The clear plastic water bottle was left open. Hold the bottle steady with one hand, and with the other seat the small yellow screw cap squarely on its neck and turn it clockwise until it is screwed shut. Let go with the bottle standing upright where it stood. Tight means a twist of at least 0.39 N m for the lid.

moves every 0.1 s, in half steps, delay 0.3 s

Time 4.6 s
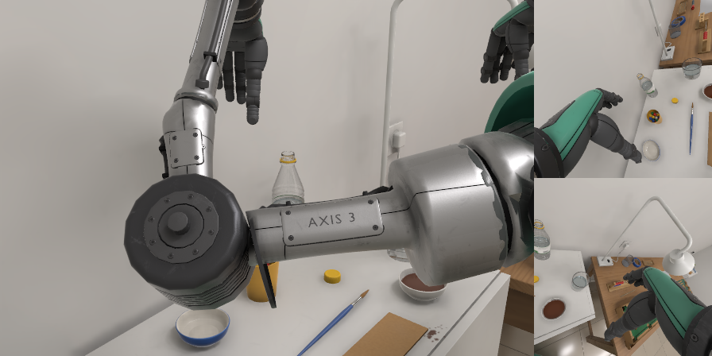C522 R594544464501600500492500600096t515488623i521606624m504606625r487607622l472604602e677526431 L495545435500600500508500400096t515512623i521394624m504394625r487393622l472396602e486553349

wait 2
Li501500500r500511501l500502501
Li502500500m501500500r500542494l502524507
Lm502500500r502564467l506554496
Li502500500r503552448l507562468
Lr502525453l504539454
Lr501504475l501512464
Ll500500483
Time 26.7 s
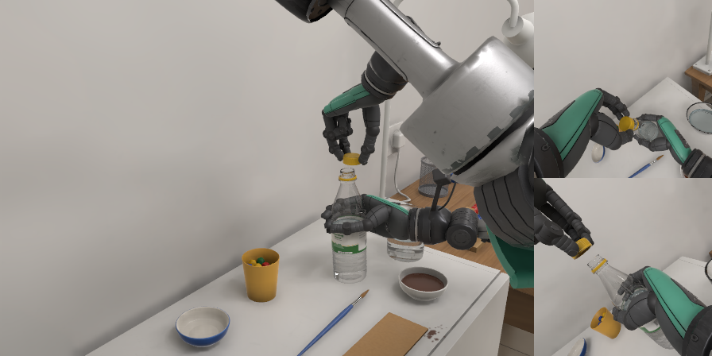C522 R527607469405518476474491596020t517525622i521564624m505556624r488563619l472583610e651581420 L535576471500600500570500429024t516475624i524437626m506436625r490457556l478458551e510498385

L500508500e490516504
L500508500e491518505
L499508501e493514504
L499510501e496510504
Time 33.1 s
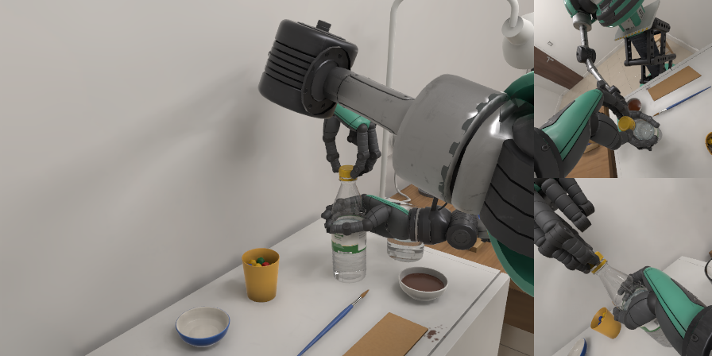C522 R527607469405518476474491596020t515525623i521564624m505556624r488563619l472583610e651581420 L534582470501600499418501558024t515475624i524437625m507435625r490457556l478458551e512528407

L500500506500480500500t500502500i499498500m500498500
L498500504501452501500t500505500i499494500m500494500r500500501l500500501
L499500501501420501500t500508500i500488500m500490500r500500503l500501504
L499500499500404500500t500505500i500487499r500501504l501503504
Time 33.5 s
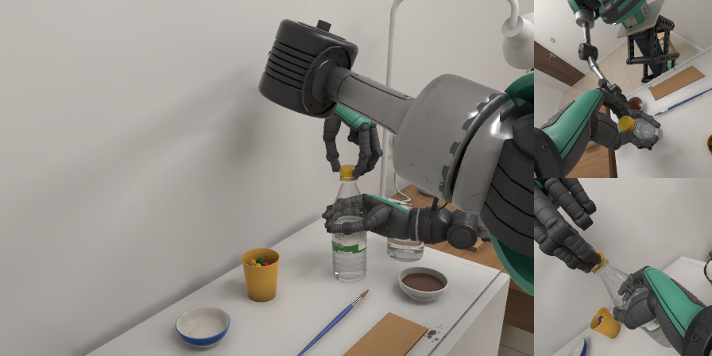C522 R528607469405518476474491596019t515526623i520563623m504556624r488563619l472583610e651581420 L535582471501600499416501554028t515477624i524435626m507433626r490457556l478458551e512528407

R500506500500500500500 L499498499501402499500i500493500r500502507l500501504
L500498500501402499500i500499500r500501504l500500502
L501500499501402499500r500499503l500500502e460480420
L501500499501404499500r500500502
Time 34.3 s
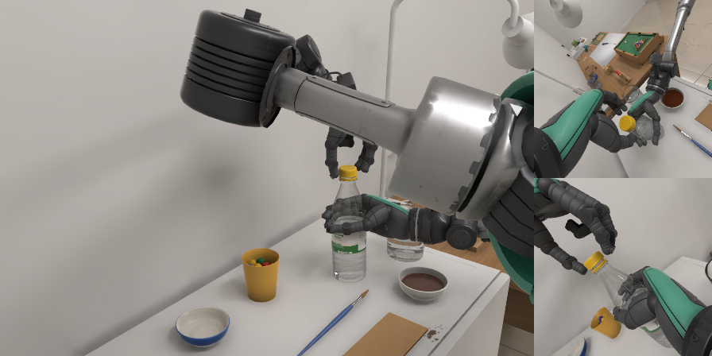C522 R527607469405518475473491596019t515526623i520563623m504556624r488563619l472583610e651580420 L534582471499600500421499438046t515484624i523422625m507423626r490458563l478461557e493522379

L501500501500422500500
L499500501500422500500l500500501
L499500501500416500500
L499500501500408500500e543468542
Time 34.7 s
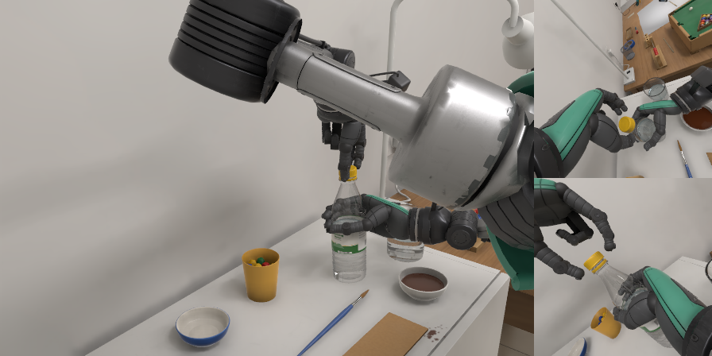C522 R527607469405518475473491596019t515526623i520563623m504556624r488563619l472583610e651580420 L535582471500600500472500404045t515484624i523423625m507423626r490459566l479461559e495512374

L500500503500402500500e524508554
L500500503500404500500e519526563
L500500503500434500500e516518548
Ri500489498 L500500500500472500500
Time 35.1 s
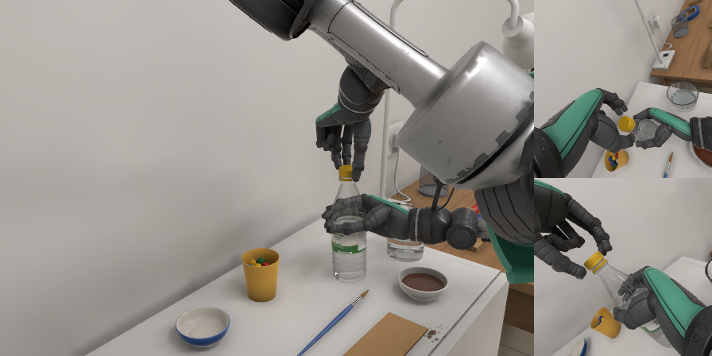C522 R527607469405518475473491596019t515526623i520563623m504556624r488563619l472583610e651581420 L535582471500600500533500406045t515484624i523423625m507423626r490460566l478461559e504501379

hold
hold
L499500499t500498500i500502500m500502500
L497500497t500495500i500505500m500506500
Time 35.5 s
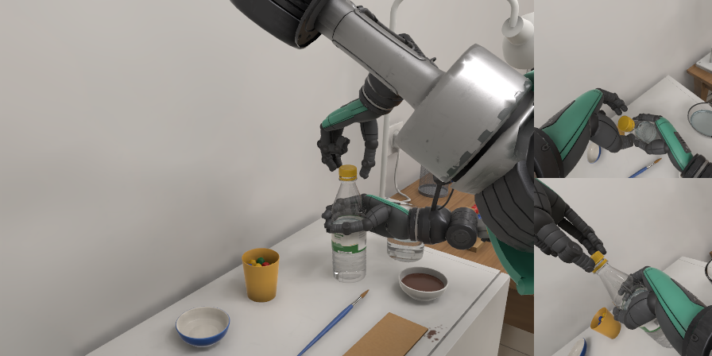C522 R527607469405518475474491596019t516526623i520564624m504556624r488563619l472583610e651580420 L535582472500600501572501431045t515484624i523423625m507423626r490460566l478461559e507504388

L499500496t500495500
Lt500495500i500505500m500506500
Lt500496500i500505500m500506500
Lt500496500i500505500m500506500
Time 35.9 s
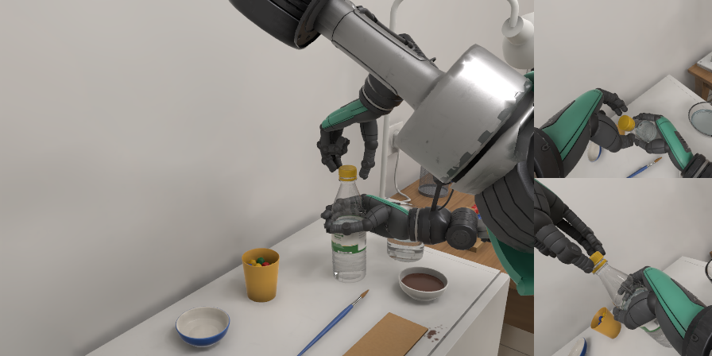C522 R527607469405518475474491596020t516525623i521564624m504556624r488563619l472583610e651580420 L535582471500600500573500431040t515481624i523426625m507427626r490460566l478461559e506504387

Lt500496500i500505500m500501500
Lt500495500i500506500
Lt500495500i500501500
Lt500499499i500502499m500503499
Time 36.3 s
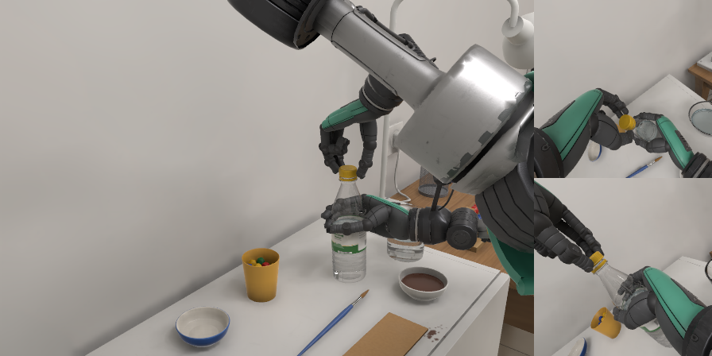C522 R527607469405518475474491596020t515525623i521564624m504556624r488563619l472583610e651580420 L535582471500600500573501431030t515477625i523431626m507431626r490460566l478461559e506504387

Lt501487496i499508497m499509497r500500499l501500499
Lt502475491i498516495m499515494r500500497l501500497
Lt502474491
L499500501t502477492i498513496m500512495r500500497
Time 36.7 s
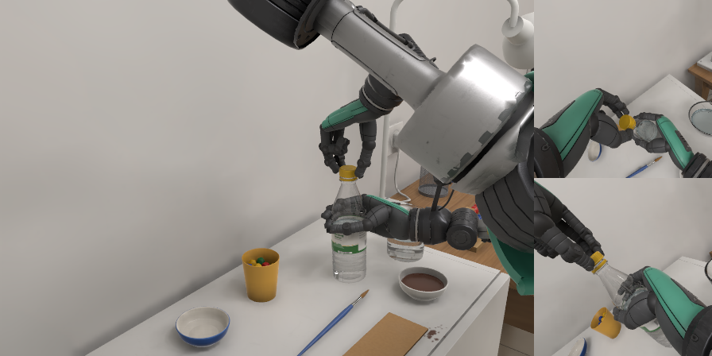C522 R527607469405517476474491596020t515525623i521564624m504556624r488563619l472583610e651581420 L535582471500600500573500431027t515474625i524432626m507431626r490460566l478461559e506504387

L499500501500506500500r500500497l501500498
L499500501500536500500l501500498
L497500500499570501500r500500497l500500498
L496500498500588500500t502476492i498514496m499512496r500499497l500500498
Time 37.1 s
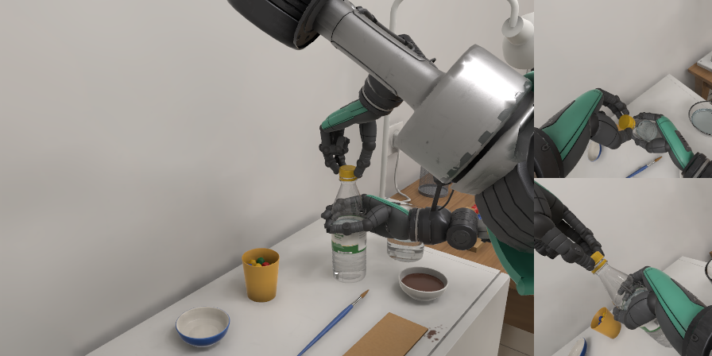C522 R527607469405518475474491596020t515525623i521564624m504556624r488563619l472583610e651581420 L535582471500600500573500431023t515472624i524434625m506433625r490460563l479461557e506504387

L497500500499592499500t502472490i498516495m499514495l500500498
L499502501500588500500t502469488i498517495m499515494r500499497l500499498
L499502501500584500500t503467486i498518494m500516493r500499498l500499498
L500502500500582500500
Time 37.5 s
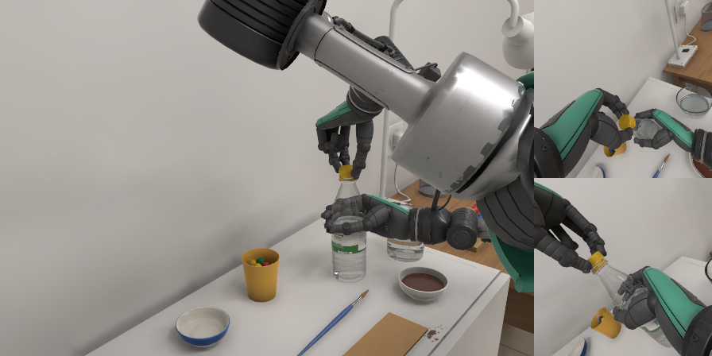C522 R527607469405518475474491596020t515525623i521564624m504556624r488563619l472583610e651581420 L534582470500600500529500404023t516472624i523434625m506434625r490460559l479460554e496511376

L499502501499582499500r500499499l500499499e484546501
L499502501499572499500
L499502499500556500500t502470489i497515495m499513495r499499499l500499499
L501502499500536500500t502467486i497517494m499515494r499499499
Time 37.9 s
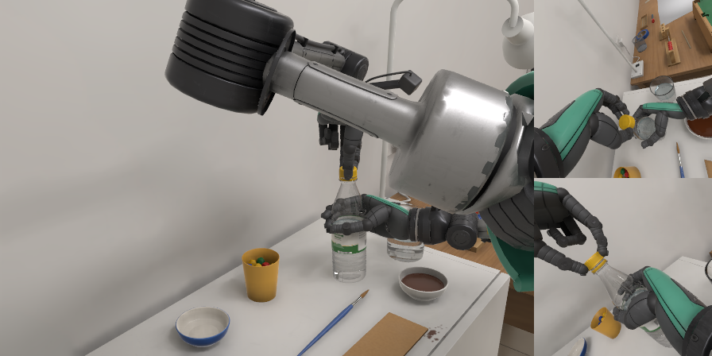C522 R527607469405518476474491596020t516525623i521564624m504556624r488563619l472583610e651581420 L534583471499600500475500403022t516472624i524435625m506434625r490459557l478459552e492518372

Lt500470488i497516495m500513495
Lt500467486i498517494m500513494
Lr500499500
hold
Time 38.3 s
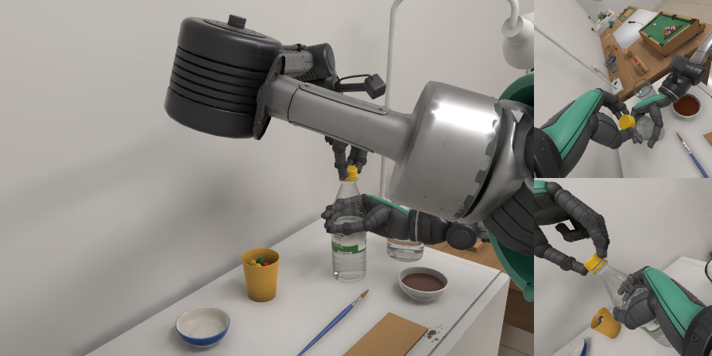C522 R527607469405517476474491596020t515525623i521564624m504556624r488563619l472583610e651581420 L534583471500600500438501421022t518472624i524435625m505435625r490458556l478458551e491523374

L499502499499508501500t499467486m500513495
L499502499499518501500
L500502500500528500500
L501502499500534500500
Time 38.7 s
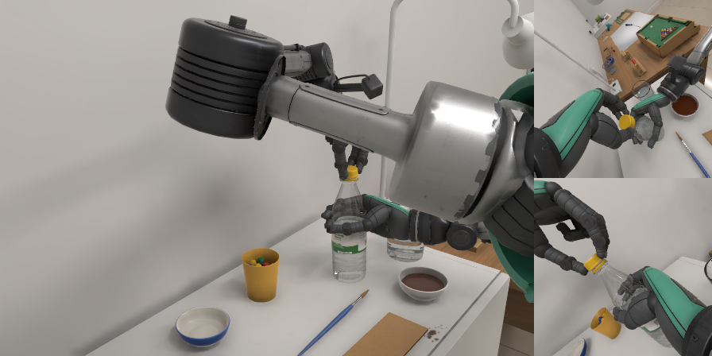C522 R528607469404517476474491596020t515525623i521564624m504556624r488563619l472583610e651581419 L534583471501600500437501422022t518472624i524435625m505435624r490457556l478458551e491524375

L501502499499530501500
L501502499499516501500
Lt496467486i497518494
hold
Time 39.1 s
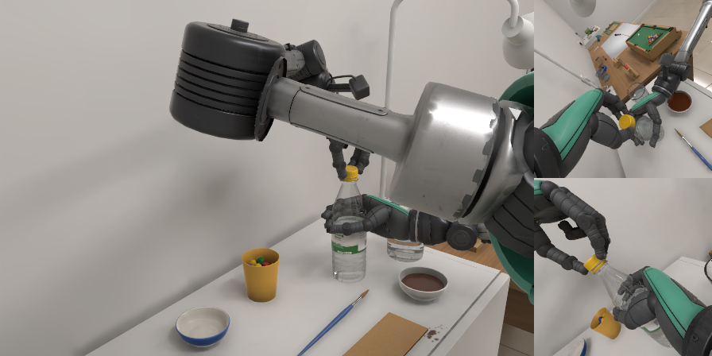C522 R527607469404517476474490596020t515525623i521564624m504556624r488563619l472583610e651582419 L534583471501600501423501436022t519472624i524434625m505436624r490457556l478458551e492525378

hold
L499502499499522501500t494467486m501512495
L499502499499538501500
L500502500499530501500
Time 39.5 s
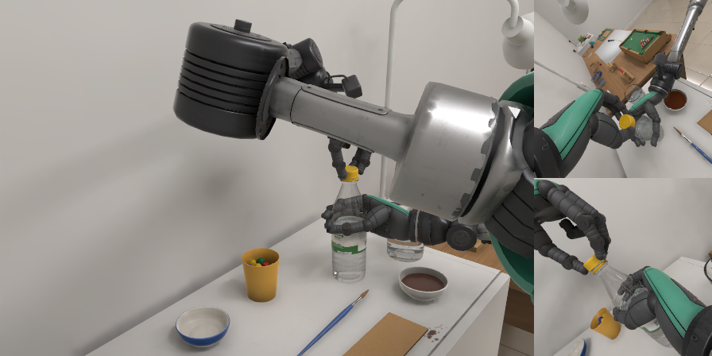C522 R527607469404517477475490596020t515525623i521564624m504556624r488563619l472583610e651582419 L535583471501600501421501439022t519472624i523434625m505436624r490457556l478458551e492525378

Lt492467486
hold
hold
L500502497499506501500
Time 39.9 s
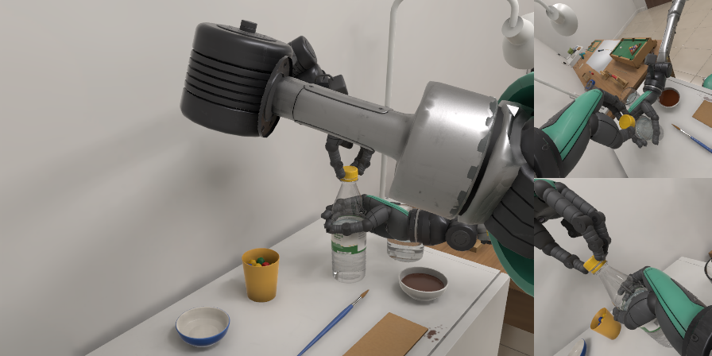C522 R527607469404517477475490596020t516525623i521564624m504556624r488563619l472583610e651582419 L534583471501600501412501453022t520472624i522434625m505436624r490457556l478458551e493525381

L500502497499512501500t490467486
L500502497499524501500
L500502497499532501500
L500502497499524501500t489467486
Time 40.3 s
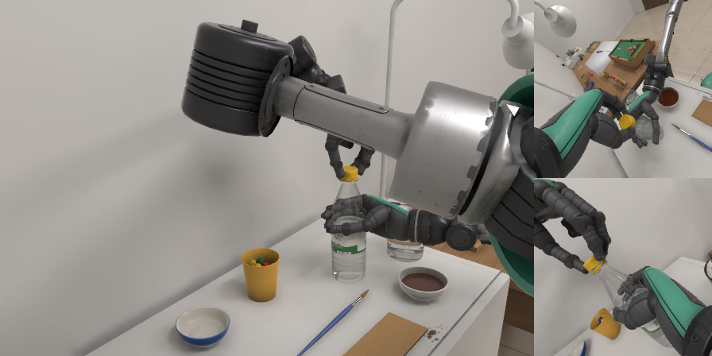C522 R527607469404517477475490596020t516525623i521564624m504556624r488563619l472583610e651582419 L534583471501600501411501455022t520472624i522434625m505436624r490457556l478458551e494525382

L500502497499512501500
Lt488467485
hold
L500502497499506501500
